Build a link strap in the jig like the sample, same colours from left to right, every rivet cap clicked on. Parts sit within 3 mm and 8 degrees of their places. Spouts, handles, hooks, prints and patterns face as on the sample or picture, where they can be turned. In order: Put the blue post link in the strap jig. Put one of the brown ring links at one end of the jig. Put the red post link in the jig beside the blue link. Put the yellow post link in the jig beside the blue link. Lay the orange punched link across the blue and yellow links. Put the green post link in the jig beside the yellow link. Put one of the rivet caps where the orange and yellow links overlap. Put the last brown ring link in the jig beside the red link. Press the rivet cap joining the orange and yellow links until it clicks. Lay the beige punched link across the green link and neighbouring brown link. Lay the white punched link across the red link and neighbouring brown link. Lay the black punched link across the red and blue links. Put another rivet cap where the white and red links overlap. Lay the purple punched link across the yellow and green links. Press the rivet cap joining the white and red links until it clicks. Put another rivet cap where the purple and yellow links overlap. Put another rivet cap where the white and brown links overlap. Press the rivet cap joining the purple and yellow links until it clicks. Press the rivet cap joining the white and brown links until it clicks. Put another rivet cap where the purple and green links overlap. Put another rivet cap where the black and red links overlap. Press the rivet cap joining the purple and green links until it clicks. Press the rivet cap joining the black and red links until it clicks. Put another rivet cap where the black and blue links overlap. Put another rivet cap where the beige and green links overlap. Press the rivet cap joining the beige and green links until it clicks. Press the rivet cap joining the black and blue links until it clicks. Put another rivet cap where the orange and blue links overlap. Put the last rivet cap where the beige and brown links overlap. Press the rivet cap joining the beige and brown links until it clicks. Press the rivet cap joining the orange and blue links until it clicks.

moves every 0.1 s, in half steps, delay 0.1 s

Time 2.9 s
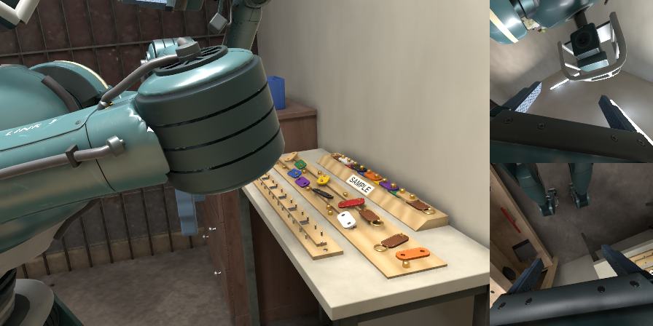C517 R478564402499600501498499600110e496515328 L460476437410486458542441431110e480540498

L608582428563436497500
L610594443566436490500
L607606460569438480500
L606612475571442472500
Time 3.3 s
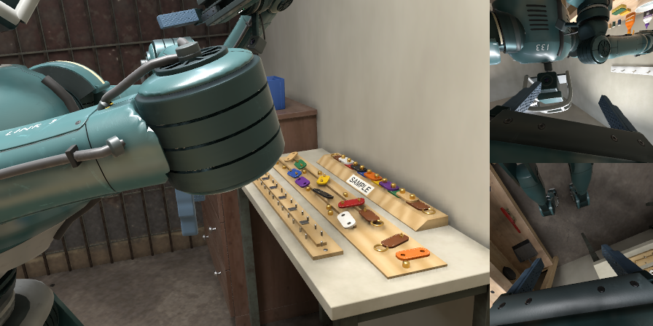C517 R478564402499600501498499600110e496515328 L483494423437516424571471435110e475533505

L602618491574448467500
L597622509576452463500
L592626524580460461500
L582626537581468462500
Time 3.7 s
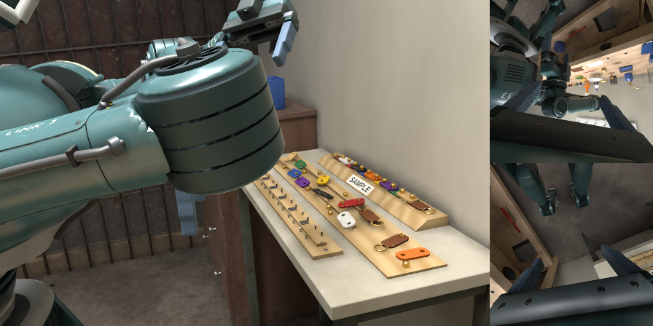C517 R478564402499600501498499600110e496515328 L500516422469562428585483449110e474523506

L571618545580474463500
L560606550575482465500
L542576540560488473500
L524544527536494483500
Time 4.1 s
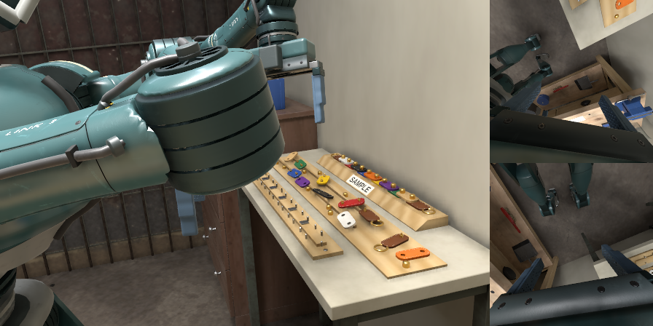C517 R478564402499600501498499600110e496515328 L516543432501597477590489457110e476517502

L511518513517498493500
L503506506
L502500501501500498500
hold
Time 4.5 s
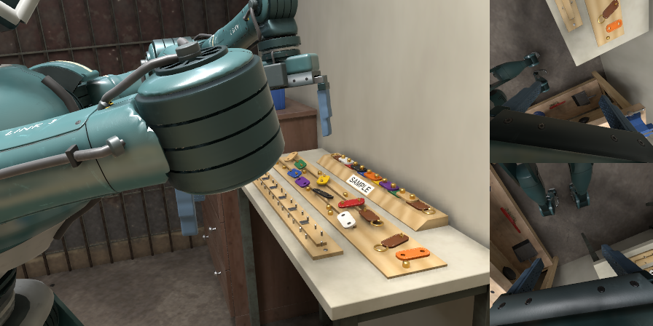C517 R478564402499600501498499600110e496515328 L518547435506599489590489457110e477516501

hold
hold
B501503501
B503507502
B505510503
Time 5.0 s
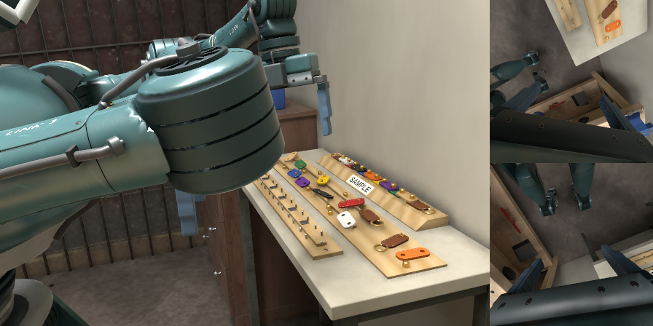C517 R478564402499600501498499600110e496515328 L518547435507599489590489457110e477516501

B506513504
B508516505
B509519505
B510522506
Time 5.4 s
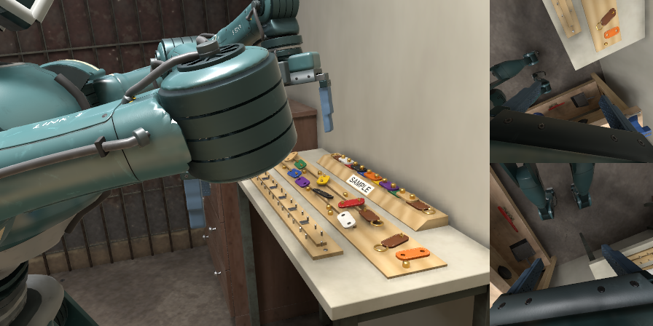C517 R480564407499600501497499600110e499515335 L520547440507599489590489458110e478516507

B511524507
B513527508
B514529509
B515532510
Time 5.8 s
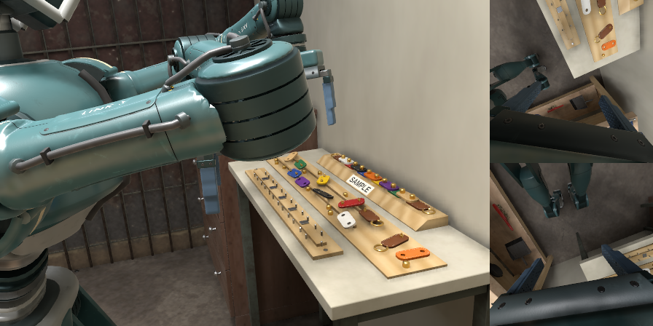C517 R484564420499600501495499600110e505515347 L524547454507599489591489460110e481516519

B515534510
B516535510
B517536511
L500500500 B518538512
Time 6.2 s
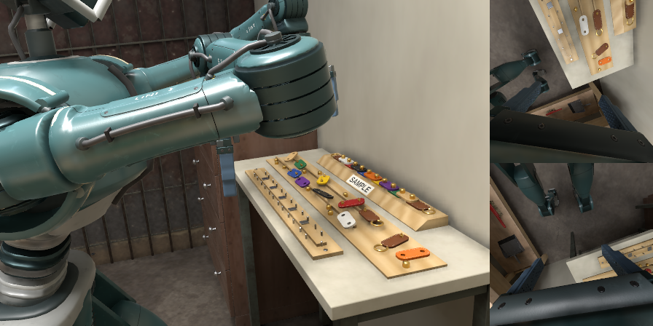C517 R490564436499600501492499600110e512515364 L528547471508599489592489463110e483516535

B518540512
B519540512
B519540512
B519541512
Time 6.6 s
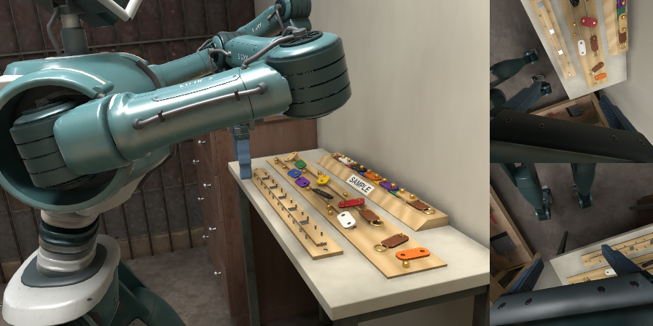C517 R496564456499600500488499599110e521515384 L533547492508599489593489466110e486516554

B519541512
B519541512
B519540512
B518540512
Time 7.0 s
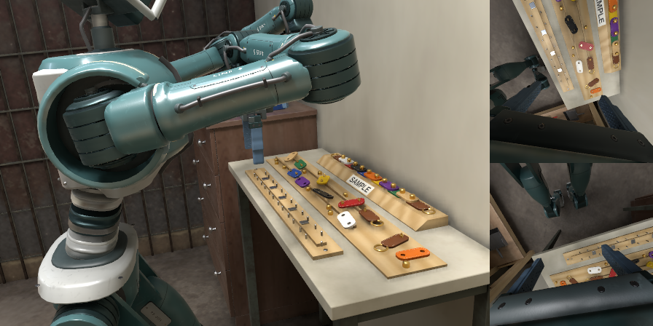C517 R501564477499600500485499599110e529515406 L537547514508599489595489469110e488516574

B518538511
B517537511
B516536511
B516534510
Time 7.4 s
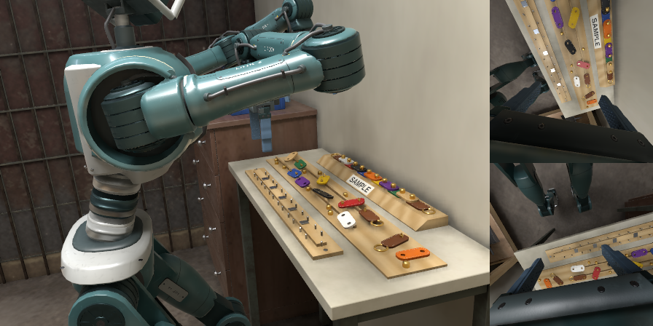C517 R505564496499600500481499598110e536515426 L540547535509599490596489473110e489516593

B515532509
B514530509
B513528509
B512525508
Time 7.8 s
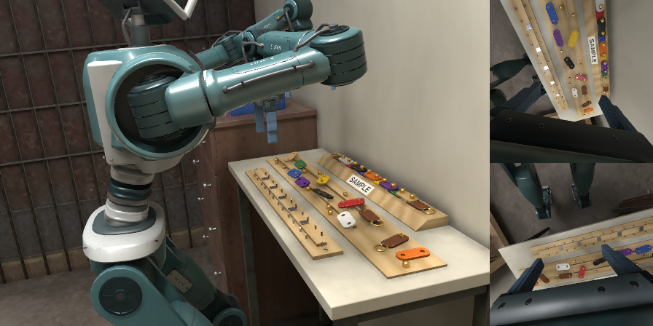C517 R509564513499600500479499598110e541515444 L542547553509599490596489475110e489516610

B510522506
B509519505
B508517505
B507514504
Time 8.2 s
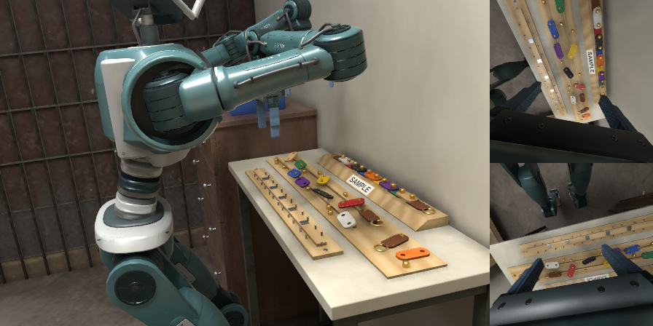C517 R511564525499600500477499597110e544515456 L543547565509599490597489477110e489516621

B505510503
B503507502
hold
hold
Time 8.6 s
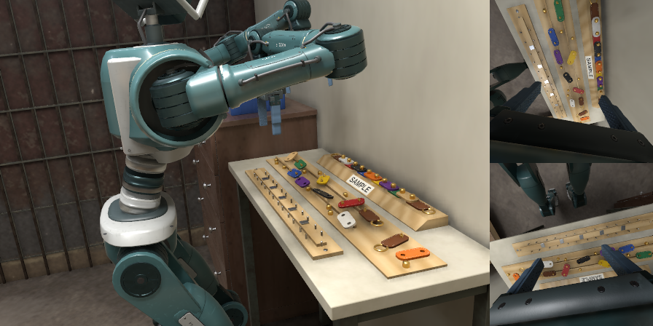C517 R512564530499600500476499597110e546515462 L544547571509599490597489478110e489516627

hold
hold
hold
hold
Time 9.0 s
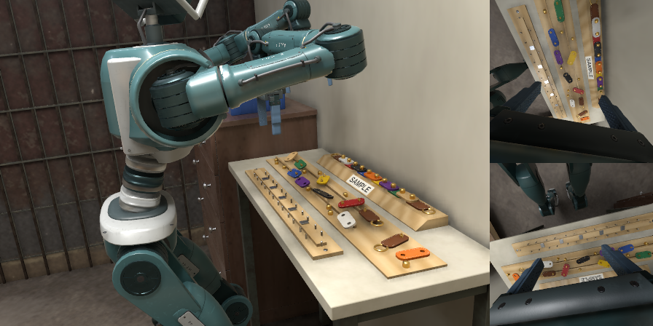C517 R511564530499600500476499597110e545515462 L544547571509599490597489478110e489516627

hold
Le493480501
Le487460500
Le485456499
Le485460499
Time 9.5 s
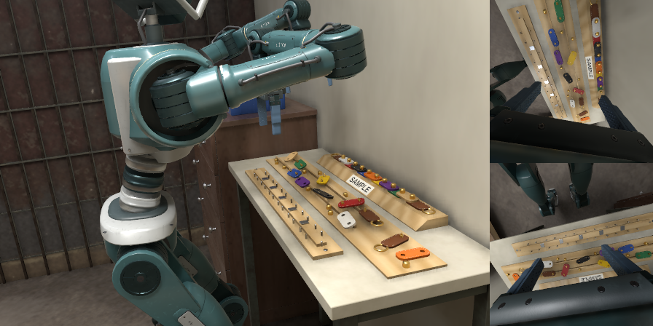C517 R511564530499600500476499597110e545515462 L544547571509599490597489478110e487512627

hold
hold
hold
R509508491500512500460 L498510504501504498460
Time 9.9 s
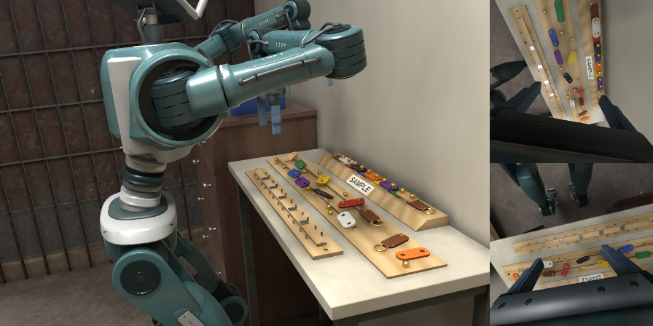C517 R511564530499600500476499597110e545515462 L544547571509599490597489478110e485507627

R519516481500526500460 L496524507505510496460
R542534459500554500460 L492548516507518490460
R561548440500582500460 L488568523509526487461e470526527
R574558428500598500460 L485580528512532486500
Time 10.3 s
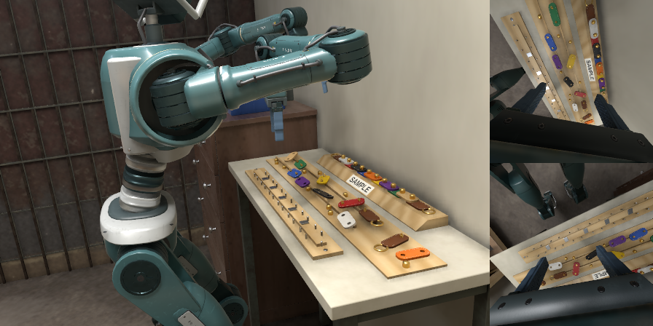C517 R518569525499600500504500600087e546516456 L542554574513599493594485469088e484510629

R578558426500602500460 L482580529515534485500
R578560426500602500500 L484582530515534485500
R578560426500602500500 L484582530515534485500
R578560426500604500500 L484582530516534486500
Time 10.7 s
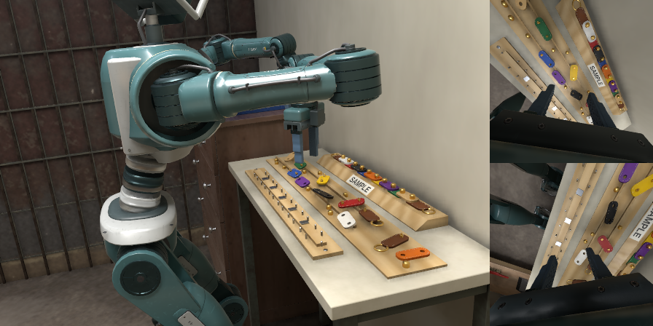C517 R534582509499600501570500571051e545523436 L539571580522597498581480445062e477517635

R578558426498604499500e475522432 L482582529516534486500
R579558424498602499500 L484582530518534487500
R580558427499602497500 L484582530518532487500e471526512
R580560427501604498500 L484582530520532488500
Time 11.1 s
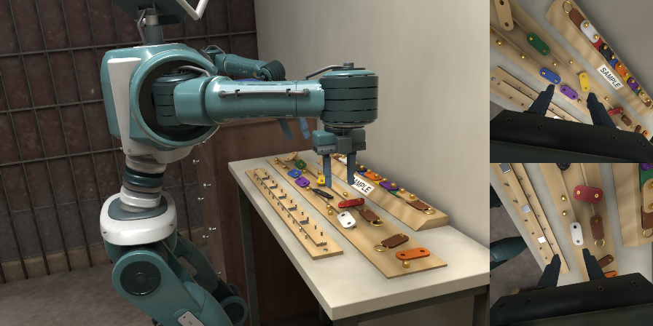C517 R551594494499600500600501503042e539529421 L535589586532595503563482424062e469525639

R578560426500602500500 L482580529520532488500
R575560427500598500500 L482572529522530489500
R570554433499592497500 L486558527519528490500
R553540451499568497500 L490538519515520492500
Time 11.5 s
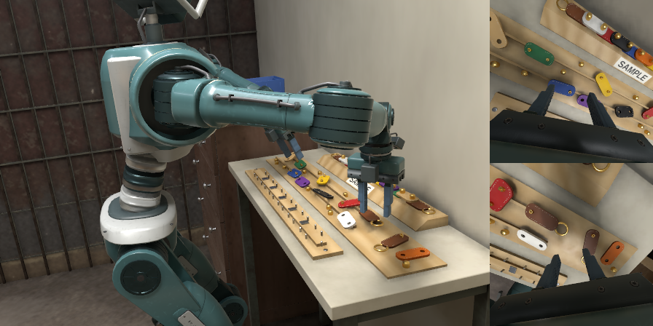C517 R567607478499600500576501435042e535535412 L531605592540591509542490410062e463531641

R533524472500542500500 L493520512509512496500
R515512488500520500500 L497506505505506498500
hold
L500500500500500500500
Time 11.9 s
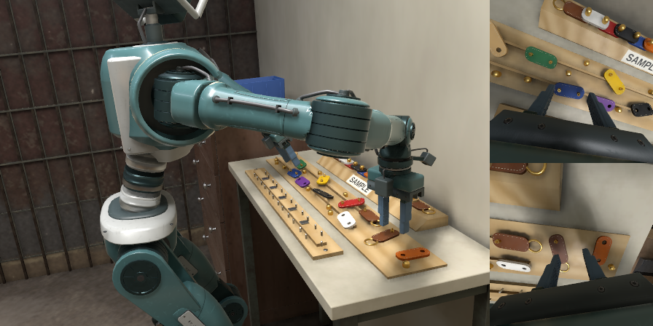C517 R574612473500600500555500417042e533538411 L530609594544589511534495406062e461533641

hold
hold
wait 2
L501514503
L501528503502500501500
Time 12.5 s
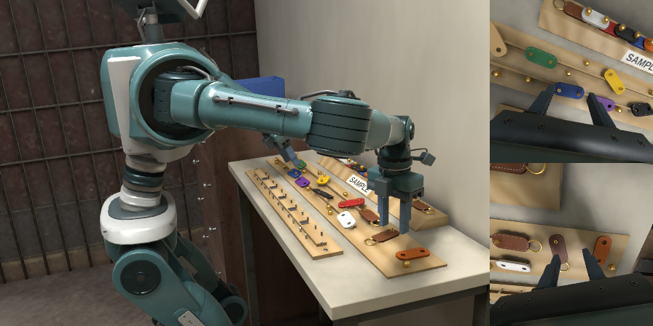C517 R574612473500600500556500417042e533538411 L530609594544589511534495406062e461533641

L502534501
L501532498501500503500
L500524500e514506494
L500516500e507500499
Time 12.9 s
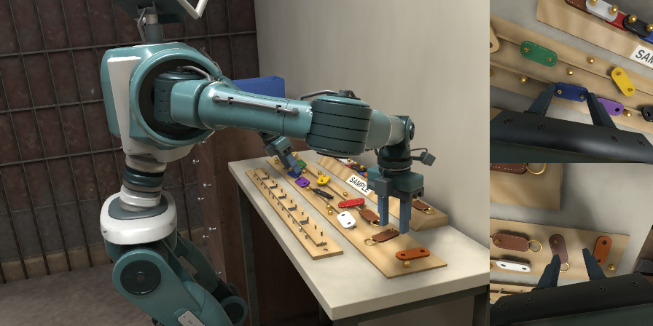C517 R574612473500600500556500417042e533538411 L530615595543590512534496406062e463536640

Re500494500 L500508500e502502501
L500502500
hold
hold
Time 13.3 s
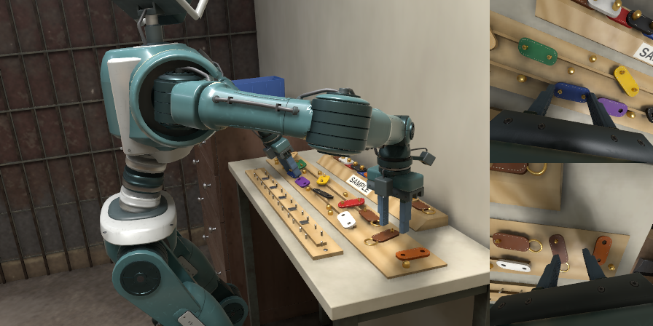C517 R574612473500600500556500417042e534537411 L530617595542590512534496406062e464536640

R500494500 L500500500500500500487
R499488502
R498484504
R495486504500502500500 L500498500
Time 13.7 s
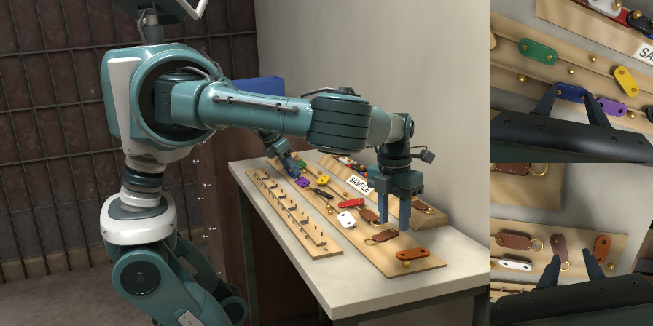C517 R573610473500600500556500417042e534536411 L530617595542590512534496406051e464536640

R496492507 L500484500
R495496509500502500500 L499468497
R494500511500502500500 L493460483500502504500
R494500511500502500500 L484462462499504511500
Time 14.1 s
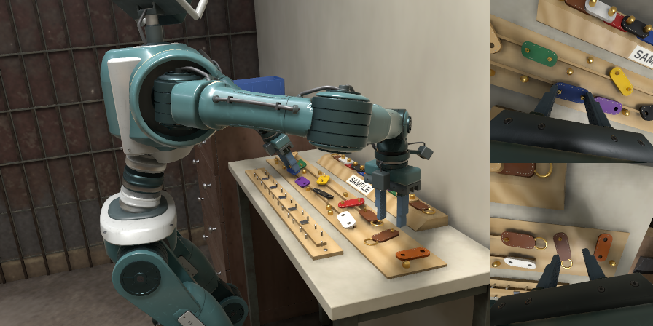C517 R573609475500600500554500416042e534536411 L530613594542590511534496406051e463535641

R495500509500502500500 L472474429498506521500e553482485
R495500509 L461488402495508531500e586486466
R495500509500502500500 L456496386493508535500e599494455
R494500511 L454500385492508536500e600500444
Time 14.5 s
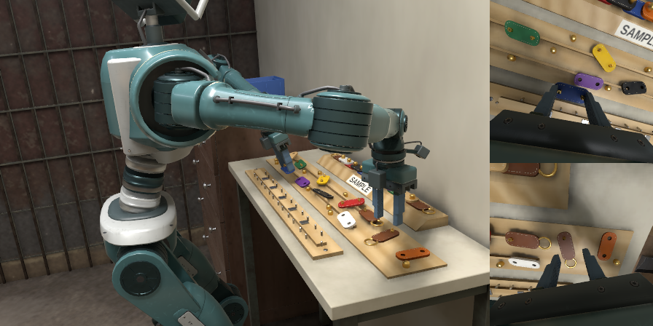C517 R571609477500600500553500415042e534536412 L524608578527596507530499405051e473532637

R494500511500502500500 L454502390493510535500
R494502508500502500500 L460504400492508532500
R495506504 L470512428492506523500
R498512504 L484522458495504513500
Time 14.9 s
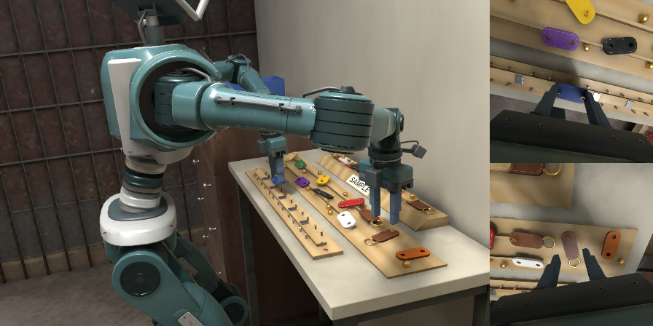C517 R570609478500600500552500415042e535537413 L516609556504600501525500403051e492533625

R499512502 L493522483
R500508500 L498516495
L500508500
hold
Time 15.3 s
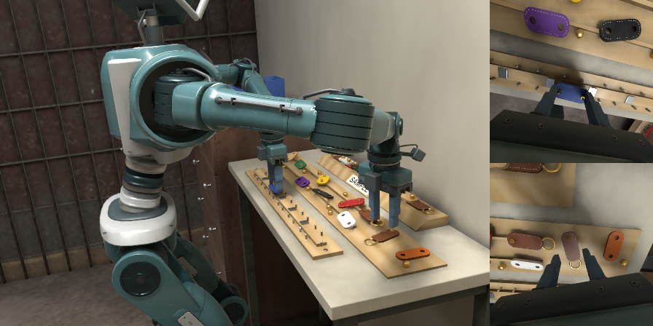C517 R570611479500600500552500415042e535537414 L514612552500600500524500403051e496536621

hold
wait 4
R500516500 L504506502500494500500
R500530500 L507512504500490500500
R500536500 L505514503500492500500
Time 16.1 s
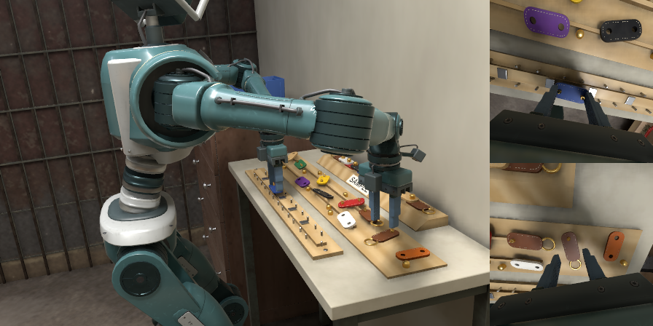C517 R570612479500600500552500415042e535538414 L515613553500600500525500403051e496537622

R500532500 L503512499
R498526499 L501510498
R500518500 L500508500
hold
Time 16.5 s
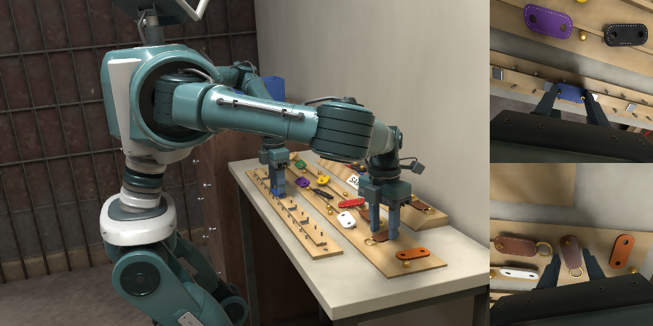C517 R570619479500600500552500415042e535541415 L515616553500600500528500404051e496538621

hold
hold
R500500500500502500460 L500502500500500500508
R500500500500502500460
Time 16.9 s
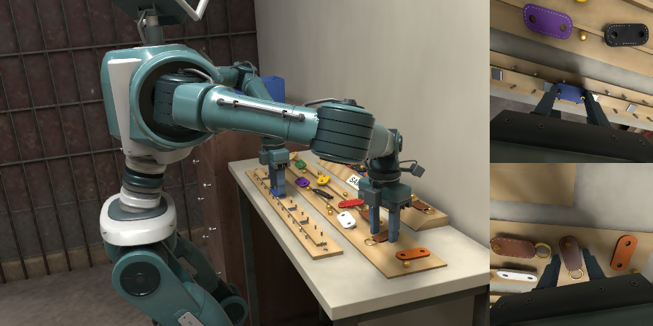C517 R570620479500600500552500415042e535541415 L515616553500600500528500404051e496538621

R500500500500500500460 L499500502
R500500500500500500467
hold
hold
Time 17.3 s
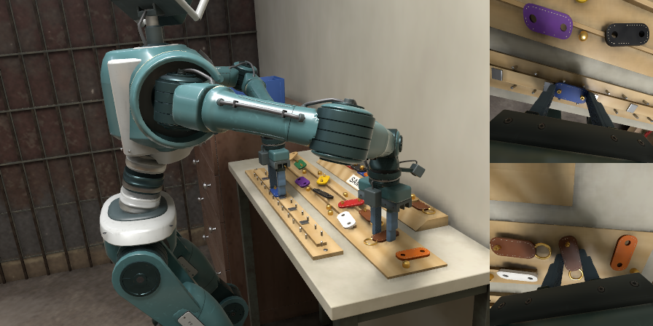C517 R570620479500600500551500414031e535541415 L515616553500600500528500404059e496538621

L500498500
L500492500
R500490500 L505480496
R500472500 L514468491501504498500
R500456500 L534466479501512494483
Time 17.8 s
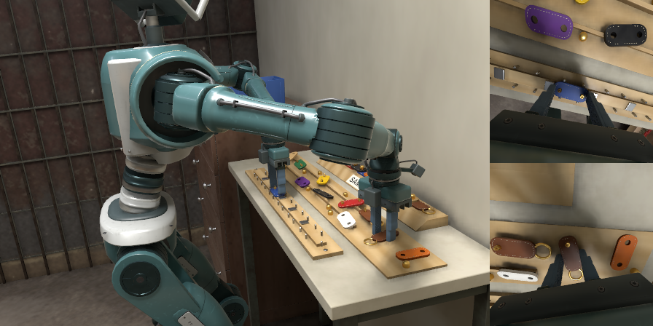C517 R570619479500600500551500414031e535541415 L516614553500600500529500404059e496537621

R500450500e499472493 L562476460503524490500e540478458
R500460500 L586488444505532487500
R501478498 L597496436506534485500
R500492500500500500500 L600498435507534483500
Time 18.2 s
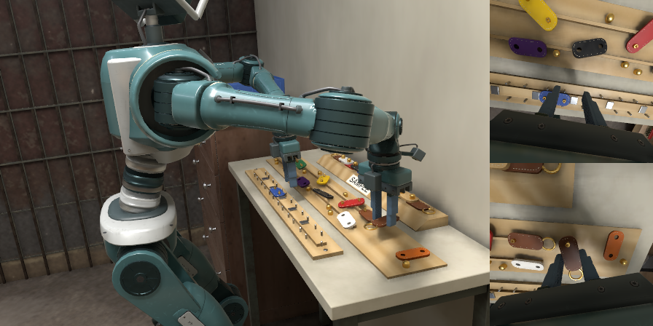C517 R570610479500600500551500414031e535536414 L528609545507600502514501401042e504534613

L602498436507536483500
L602500436508536484500
L598504439510534485500
L579506449509528487500
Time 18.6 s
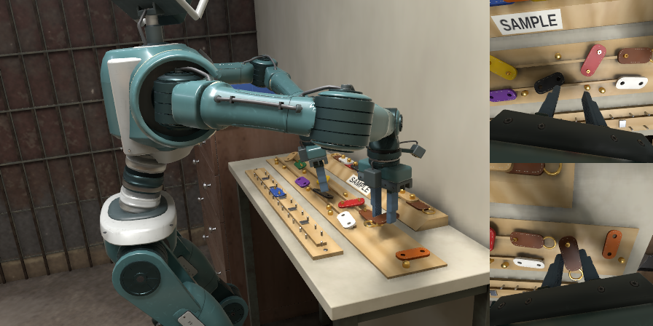C517 R570609479500600500551500414031e535536413 L549609532518598504488506401042e514534597

L554504465506520489500
L530502482
L513502493499504497500
hold
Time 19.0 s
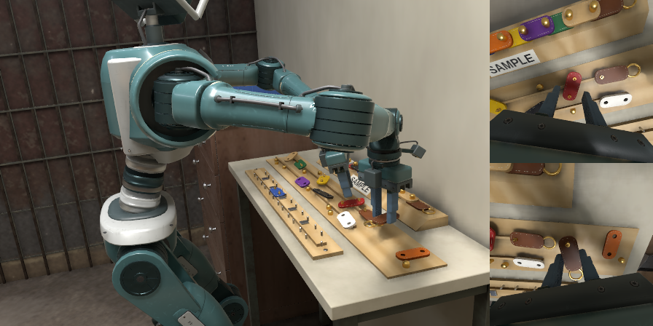C517 R570609479500600500551500414031e535536413 L561609525525597506474513404042e517535586

hold
hold
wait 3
L500514504504500500500
L498528508507500499500
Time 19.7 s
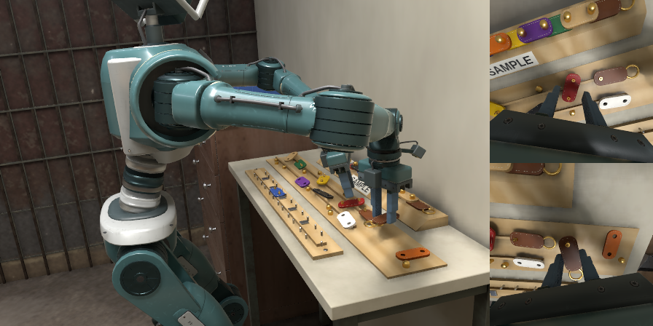C517 R570609479500600500551500414031e535536413 L562610524525597505474512404042e517535586

L499536506
L501534503
L500526500
L497518501
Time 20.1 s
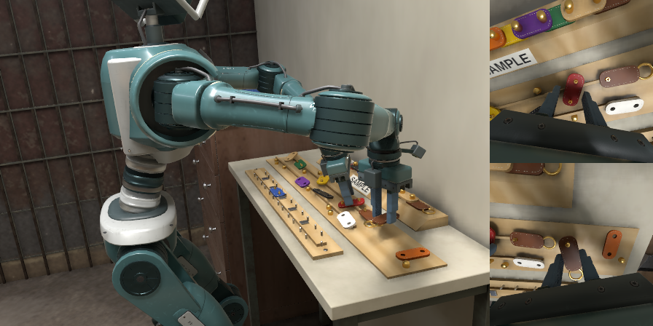C517 R570609479500600500551500414031e535536413 L562616526526596508474515405042e517538584

hold
L502502501
hold
hold
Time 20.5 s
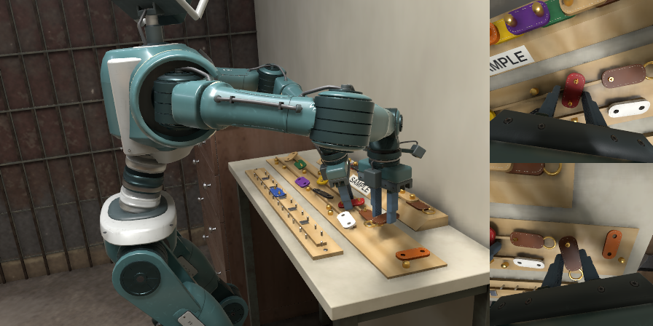C517 R570609479500600500551500414031e535536413 L562618526526596508474515405042e517539584

R495500502500496500500 L500500500500502500460
R487500502500488500500 L500500500500502500460
R475500505500478500500 L500500500500500500461
R464500508500468500500 L500496500
R457502509500460500500 L500482500
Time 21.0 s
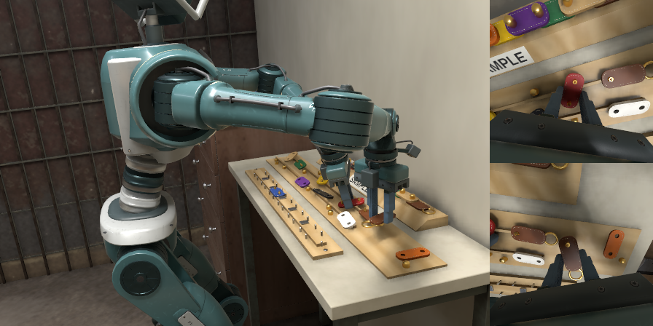C517 R567609479500600500558500419031e535536413 L562618526526596508473515405031e517539584

R454502510500458500500 L499466502500502500500e502474505
R453500511499458502500 L487458511502508501500
R454500510499460502500 L472460528504514505500
R454500510500458500500 L447474553506528510500
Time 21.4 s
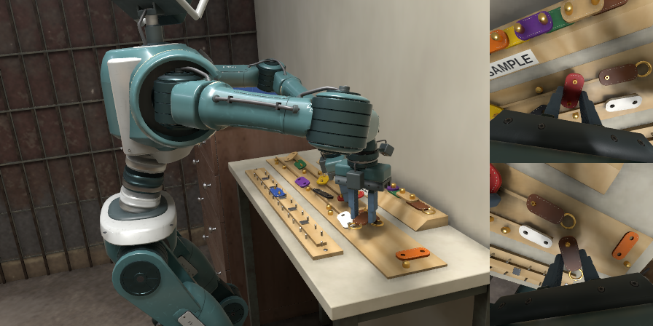C517 R558609481500600500580500439031e534536411 L561612527526596508471516406031e517535586

R454500510500458500500 L427488574506542514500
R453500511499458502500 L414496586506550514500
R454500510499460502500 L410500588505552516500
R454502510500460500500 L408502589505552516500e442478589
